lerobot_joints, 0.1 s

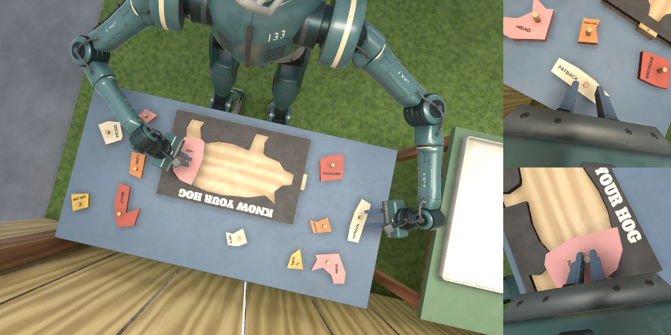R joints 43 50 -57 108 -104 68 -32, 437 -146 63, 11 47 -88, 98 -21 1, 12. L joints 44 63 -41 57 -78 83 -89, 485 485 69, 16 -49 -86, -95 -31 0, 31. Torso joints 462. Base. Camera 500 84 1245, -8 -1 -100, -23 97 1
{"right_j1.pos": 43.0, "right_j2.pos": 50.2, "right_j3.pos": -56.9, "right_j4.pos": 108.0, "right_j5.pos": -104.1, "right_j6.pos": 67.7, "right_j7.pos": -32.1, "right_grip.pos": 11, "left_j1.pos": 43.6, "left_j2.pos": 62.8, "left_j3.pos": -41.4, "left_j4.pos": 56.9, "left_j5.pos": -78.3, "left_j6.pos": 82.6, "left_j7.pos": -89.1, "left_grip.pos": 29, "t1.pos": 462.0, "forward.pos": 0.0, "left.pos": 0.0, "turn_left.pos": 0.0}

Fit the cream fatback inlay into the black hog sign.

{"right_j1.pos": 42.4, "right_j2.pos": 50.0, "right_j3.pos": -57.2, "right_j4.pos": 106.9, "right_j5.pos": -103.4, "right_j6.pos": 67.2, "right_j7.pos": -34.1, "right_grip.pos": 6, "left_j1.pos": 44.0, "left_j2.pos": 61.6, "left_j3.pos": -41.8, "left_j4.pos": 54.8, "left_j5.pos": -78.8, "left_j6.pos": 83.2, "left_j7.pos": -91.4, "left_grip.pos": 29, "t1.pos": 462.0, "forward.pos": -0.1, "left.pos": 0.1, "turn_left.pos": 0.0}
